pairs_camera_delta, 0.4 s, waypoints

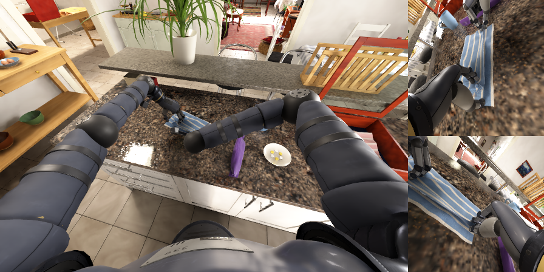R 26 14 650, 11 44 89, 44 -83 35, 0, tips 16 38 126, 24 51 126, 7 49 126, -10 43 56, -22 42 51. L -166 -83 739, -8 61 79, -100 -9 -3, 49, tips 15 -15 124, 24 -78 125, 6 -79 125, -10 -40 66, -21 -39 60. Base. Head -6 52. Camera 547, 0 -62 -78

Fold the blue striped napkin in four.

R: position x=+1 y=+0 z=+0 thumb thumb_x=+0 thumb_y=+15 thumb_z=-5 index index_x=-2 index_y=-6 index_z=-2 middle middle_x=-1 middle_y=-7 middle_z=-3 ring ring_x=+0 ring_y=+0 ring_z=+0 little little_x=+0 little_y=+0 little_z=+0 | L: position x=-14 y=-2 z=+0 rotation rx=+0.0 ry=-3.0 rz=+0.7 grip=-1 thumb thumb_x=+0 thumb_y=+0 thumb_z=+0 middle middle_x=+0 middle_y=+1 middle_z=+0 ring ring_x=+0 ring_y=+0 ring_z=-1 little little_x=+0 little_y=+0 little_z=-1 | base forward=+0 left=+0 turn_left=+0.0
